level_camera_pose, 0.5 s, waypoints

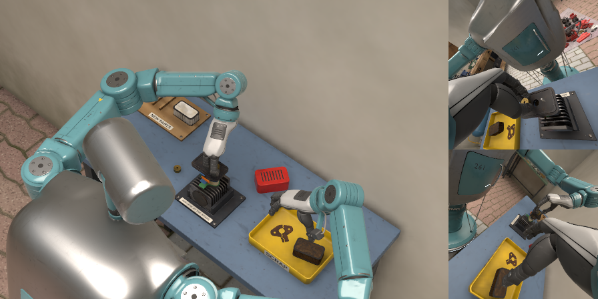R 177 1498 976, -1 100 0, -76 -1 65, 96, tips 15 -11 123, 21 104 124, 4 104 125. L -10 1514 1163, 0 100 -1, 27 1 96, 11, tips 15 -34 124, 22 -58 125, 3 -61 125. Base. Camera 1680, 1 78 63, 100 -1 0
R544874494499600500424499565096t500500500i500500500m500500500 L497879541500600499527501596011t500500500i500500500m500500500 B500500500

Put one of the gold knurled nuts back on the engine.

L498879541500600500599500513000t501481493i498511496m501507497
